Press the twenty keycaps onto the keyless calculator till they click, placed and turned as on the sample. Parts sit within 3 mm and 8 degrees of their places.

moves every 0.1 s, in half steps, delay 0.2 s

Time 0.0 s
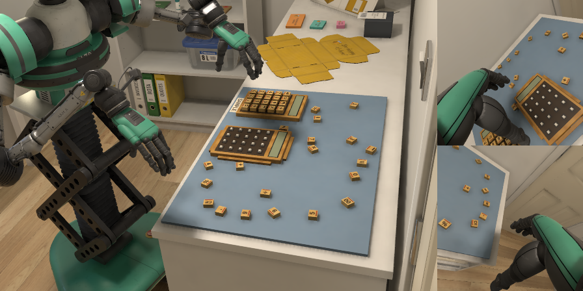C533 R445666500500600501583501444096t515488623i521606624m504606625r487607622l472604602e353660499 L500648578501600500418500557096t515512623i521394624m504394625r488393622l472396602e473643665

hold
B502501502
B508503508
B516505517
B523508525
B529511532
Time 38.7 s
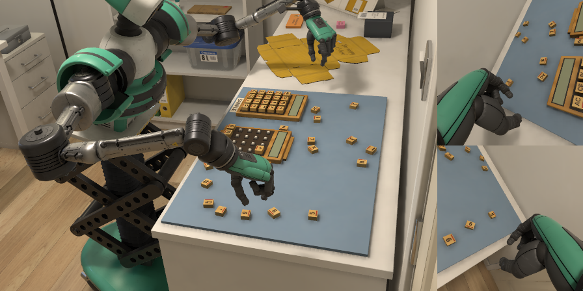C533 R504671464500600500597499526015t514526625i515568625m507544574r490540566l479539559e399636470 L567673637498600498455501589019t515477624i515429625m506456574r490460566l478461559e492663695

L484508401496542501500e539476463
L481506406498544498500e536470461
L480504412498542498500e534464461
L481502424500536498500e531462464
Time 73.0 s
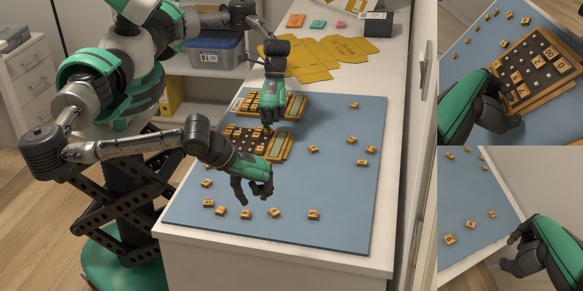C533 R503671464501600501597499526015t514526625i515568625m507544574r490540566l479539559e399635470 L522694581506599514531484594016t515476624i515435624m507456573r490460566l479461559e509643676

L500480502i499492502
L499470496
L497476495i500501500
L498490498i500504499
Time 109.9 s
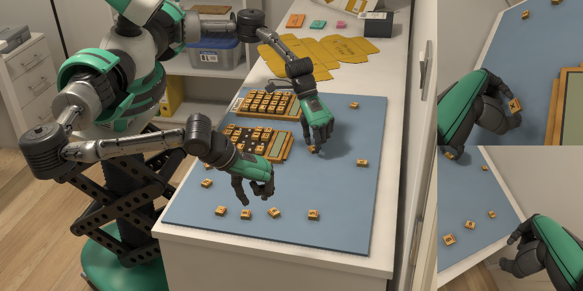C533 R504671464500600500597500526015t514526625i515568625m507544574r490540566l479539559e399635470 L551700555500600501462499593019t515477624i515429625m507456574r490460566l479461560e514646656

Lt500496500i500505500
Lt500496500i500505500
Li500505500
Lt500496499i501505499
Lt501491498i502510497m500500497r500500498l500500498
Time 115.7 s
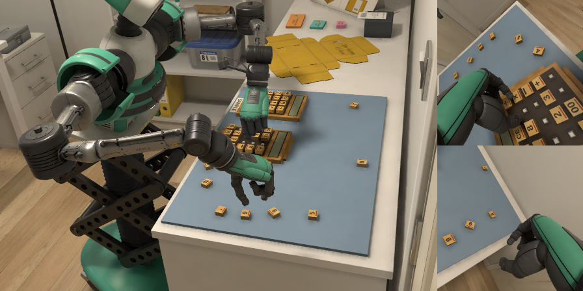C533 R504671464500600500597499526015t514526625i515568625m507544574r490540566l479539559e399635470 L508688560505598517529483594017t515476625i515431626m506456574r490460566l479461560e515640657

L565484541496472501500
L577486548496468501500e487492550
L590488555496464501500e484492555
L598490562496460499500e483494551
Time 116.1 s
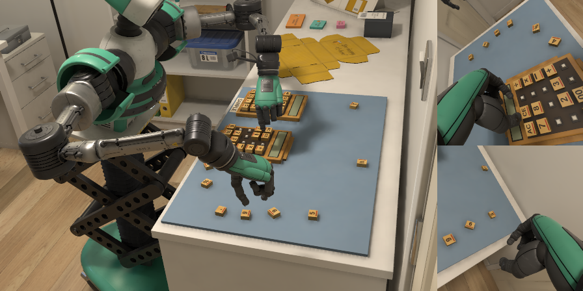C533 R504671464500600501597499526015t514526625i515568625m507544574r490540566l479539559e399635470 L519684567501599515511485598017t515475625i515431625m506456574r490460566l479461560e513639665

L605496566496458499500e482500547
L612498569496456499500e481500543
L614502571495454497500e484502537
L615506572495454497500e486504530
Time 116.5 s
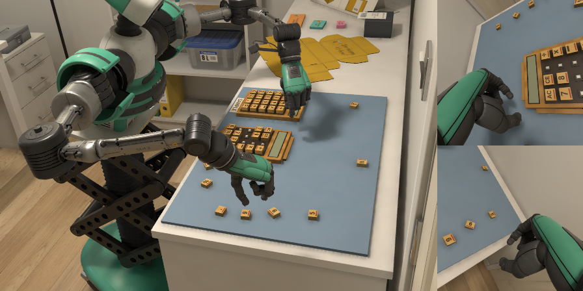C533 R504671464500600500597499526015t514526625i515568625m507544574r490540566l479539559e399635470 L540682580498599511482489598017t515475625i515431625m506456574r490460566l479461560e510638676

L615508572495456497500e490504521
L610510569495456495500e494502512
L603514565497458495500
L596518560497460495500
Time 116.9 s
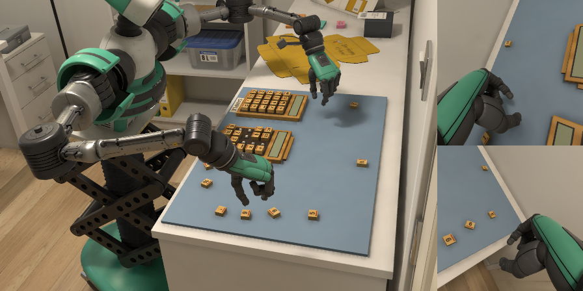C533 R504671464500600500597499526015t514526625i515568625m507544574r490540566l479539559e399635470 L564684595496600506451493587017t515475625i515431625m506456574r490460566l479461560e507638681

L584522553497464495500
L574524545497468495500
L559528536499474496500
L545528527499478496500
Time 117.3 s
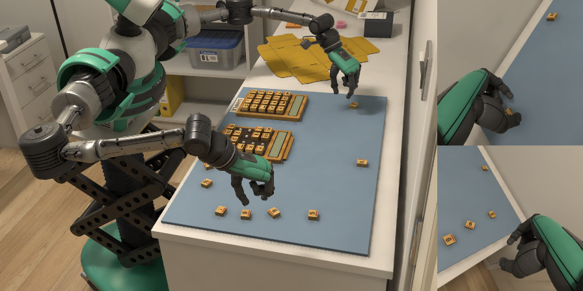C533 R504671464500600500597499526015t514526625i515568625m507544574r490540566l479539559e399635470 L583687608498600502429497570017t515475625i515431625m506456574r490460566l479461560e507640682

L529530518499482496500
L517530511499486496500
L507520505500492498500
hold
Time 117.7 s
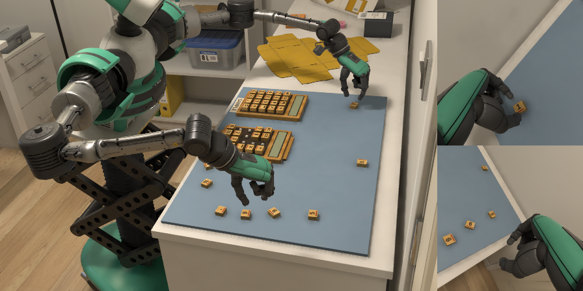C533 R504671464500600500597499526015t514526625i515568625m507544574r490540566l479539559e399635470 L592694613499600500419499558017t515475625i515431625m506456574r490460566l479461560e508642680

hold
hold
hold
L500512498
L500524498500502500500e500502498
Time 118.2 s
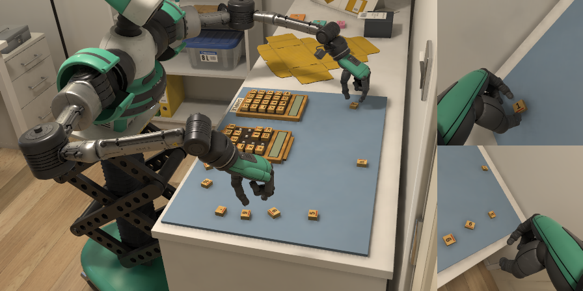C533 R504671464500600500597499526015t514526625i515568625m507544574r490540566l479539559e399635470 L593695613500600500417500556017t515475625i515431625m506456574r490460566l479461560e508643680

L500528498
L500520500t500497500i500502500
Lt500495500i500505500
L500504500t500495500
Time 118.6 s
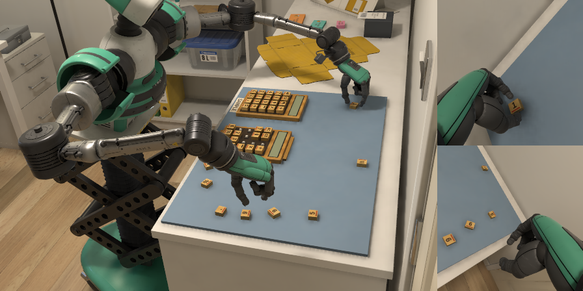C533 R504671464500600500597499526015t514526625i515568625m507544574r490540566l479539559e399635470 L593700613500600500418500557017t515475625i515431625m506456574r490460566l479461560e508644679

Lt500495500i500505500
Lt500495500i500505500
Lt500498500i500505500
Lt500496499i500504499
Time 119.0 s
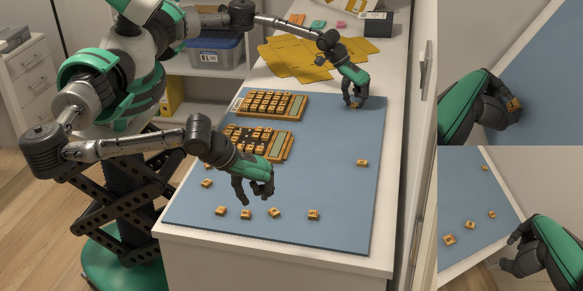C533 R504671464500600500597499526015t514526625i515568625m507544574r490540566l479539559e399635470 L593701613500600500418500557009t515470625i515436626m506456574r490460566l479461560e508644679

Lt501491497i502509497m500500497r500499498l500500498
Lt501485495i502514495r500500497l501500497
Lm500500497
Lt501485495i502515495m500500497r500500497l501499497
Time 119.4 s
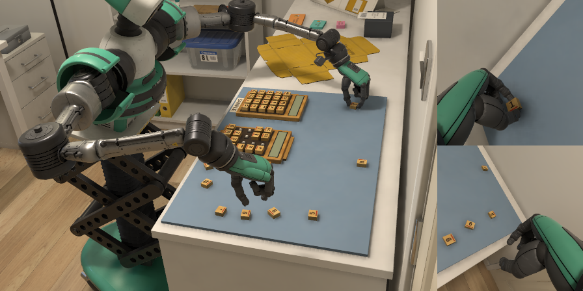C533 R504671464500600500597500526015t514526625i515568625m507544574r490540566l479539559e399635470 L593701613500600500418500557007t515469624i516437626m506456573r490460565l478461559e508644679

Lt501486496m500500497r500500497
L498496500m500500497l500500498
L489480498500498500500m500500497r500500497l500500498
L478460495500496502500
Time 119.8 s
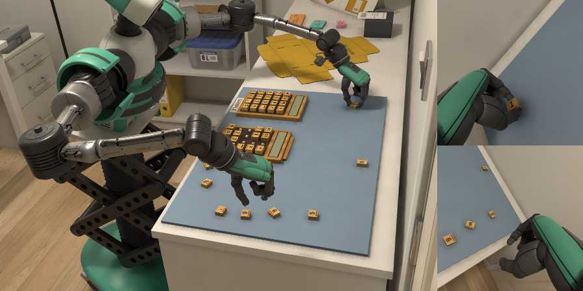C533 R504671464500600500597499526015t514526625i515568625m507544574r490540566l479539559e399635470 L593701613500600500418500557006t515468624i515437625m507456569r491460561l479460555e508644679

L460452486503496503500m500500497r500499497l500499498
L440456481503494505500
L421462475503494505500m500500497l500499498
L405468470503492505500m500500497r499499499e485478526
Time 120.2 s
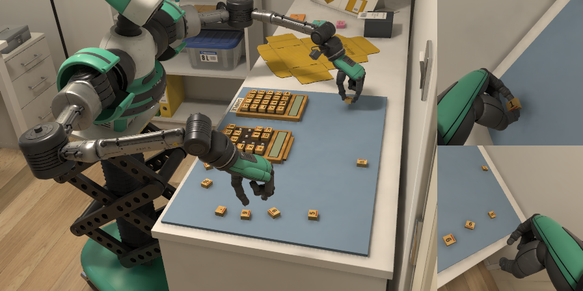C533 R504671464500600500597499526015t514526625i515568625m507544574r490540566l479539559e399635470 L587694611498600501416498555007t515468624i515438625m507456566r491459558l479460553e507642681

L389474464504492507500
L378478460504490509500
L372484459504490509500m500499499r500499499l500499499
L367488456504490509500
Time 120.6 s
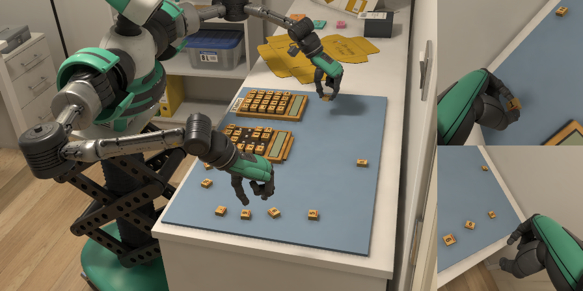C533 R504671464500600500597499526015t514526625i515568625m507544574r490540566l479539559e399634470 L566688604494600503413493550007t515468624i515438625m507456563r490459557l478459551e504638687

L363494457505490511500e508488488
L363498457505490511500e515486474
L369504458504490509500e519490467
L376508460504490509500
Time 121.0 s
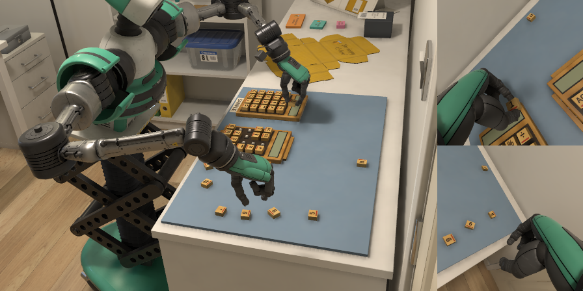C533 R504671464500600500597500526015t514526625i515568625m507544574r490540566l479539559e399634470 L538686596488599506410487542007t515468624i515438625m507455562r490458556l478458551e503636688

L389514464504492509500
L403518469504492509500
L421520475502494508500
L438522479501494506500e517504459
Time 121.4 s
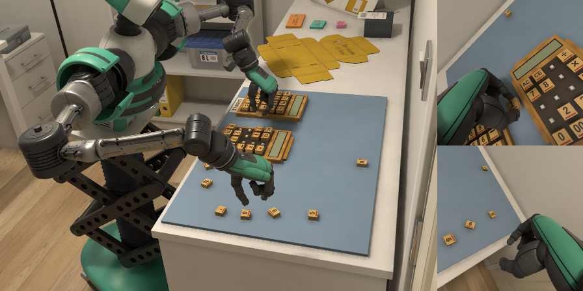C533 R504671464500600500597499526015t514526625i515568625m507544574r490540566l479539559e399634470 L513688588482598507409481536007t515468624i515438625m507455562r490458556l478458551e508635680

L458524487501496506500
L476524493
L489516496500498502500
hold
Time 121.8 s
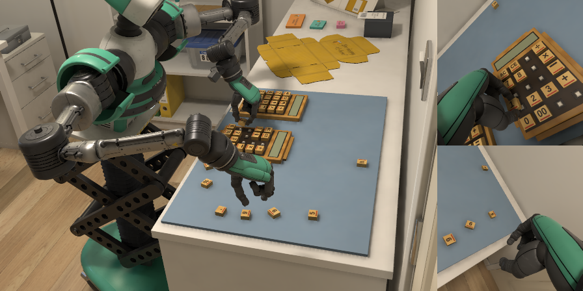C533 R504671464500600500597500526015t514526625i515568625m507544574r490540566l479539559e399635470 L502693584478597508408477532007t515468624i515438625m507455562r490458556l478458551e511637671

L498500500
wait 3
L500502500
L500504500498500498500t501489497i502511497r500499500
L500506500t500496499i500504499
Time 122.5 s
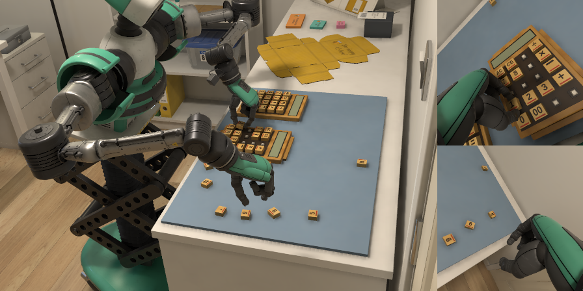C533 R504671464500600500597499526015t514526625i515568625m507544574r490540566l479539559e399635470 L501694584477597508408476531007t515468624i515438625m507455562r490458556l478458551e512638670

L500504500t500501500i500499500r500501500
Lt500501500i500499500r500501500
L498500500t500502500i500498500
L498500500t500502500i500498500
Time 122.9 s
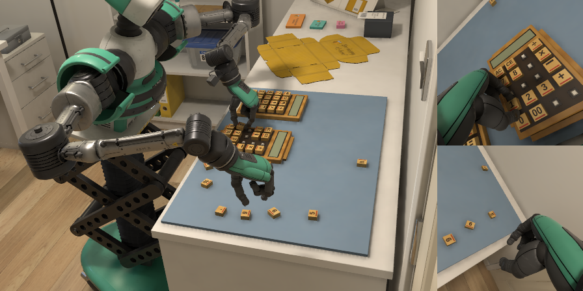C533 R504671464500600500597499526015t514526625i515568625m507544574r490540566l479539559e399635470 L501695584478597507408477531009t515469624i515436626m507455562r490457556l478458551e512638671

Lt500504500i500496500
L500498500i500498500m500501502r500500502l500501501
L498494500m500502507l500501503
L496486501500500498500m500502507r500501506l501502506
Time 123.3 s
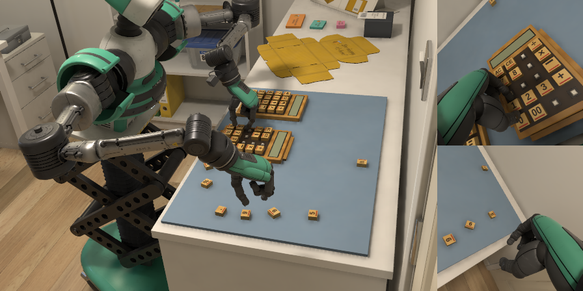C533 R504671464500600500597499526015t514526625i515568625m507544574r490540566l479539559e399635470 L501695584478597507408477531013t515472624i515434626m507455562r490458556l478458550e512638671

L493482504499500496500m500501507r500501504l500501504
L485484507499500494500m500501504
L477488509499500494500m499500502r500500502l500500502
L477492507499500494500m499500502
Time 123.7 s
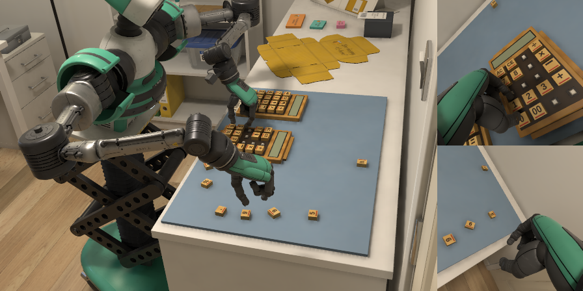C533 R504671464500600500597499526015t514526625i515568625m507544574r490540566l479539559e399635470 L500693584479598507408478531014t515474624i515432626m507457569r490459561l478460555e512638671

L481498506r500500502
L489506505m500500502r500500502l500500502
L496512501m500499502
L500516500r500500502
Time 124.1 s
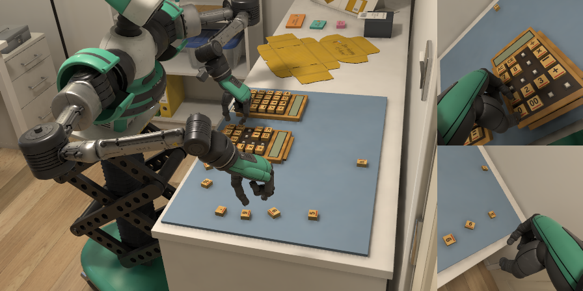C533 R504671464500600500597499526015t514526625i515568625m507544574r490540566l479539559e399635470 L496692586483598506407482532014t515474624i515432626m506458572r490459563l478460557e512637670

L500518500l501500501
L498522502l501501501
L497526503i499497501e500506500
L495526503i499495501
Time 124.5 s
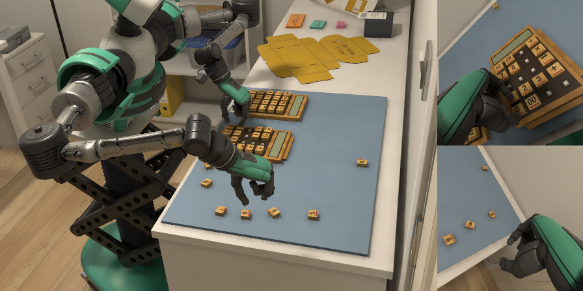C533 R504671464500600500597499526015t514526625i515568625m507544574r490540566l479539559e399635470 L496694586484599505407483532013t515474624i516435625m506457574r490459565l478460559e512638670

L493522504503502503500i499493502
L493508504i499492502
L495490503i499491503
L498478502i499491502
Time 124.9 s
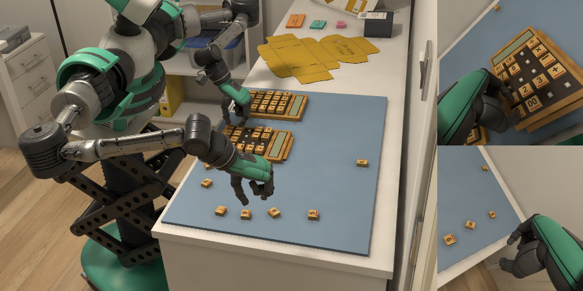C533 R504671464500600500597499526015t514526625i515568625m507544574r490540566l479539559e399634470 L496694585485599504406485532012t515474624i515437624m506457574r490459565l479461560e512638671

L504470499i499494501
L504478499i500502499
Li500504499
hold
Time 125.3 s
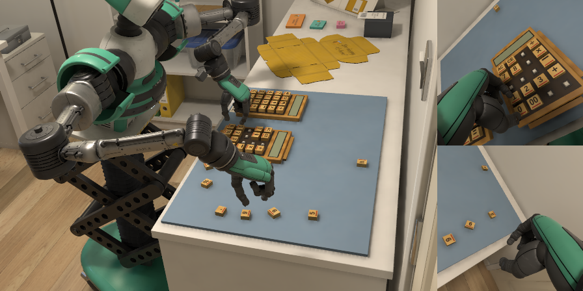C533 R504671464500600500597500526015t514526625i515568625m507544574r490540566l479539559e399635470 L496691586484598506407483532017t515474624i515428626m506457574r490459565l479461560e512636671

L500500500i500502500
Rt501499500i500501500 L500498502
L506486507500504500500
L518474514500506498500
Rt500499500 L533470527499510496500
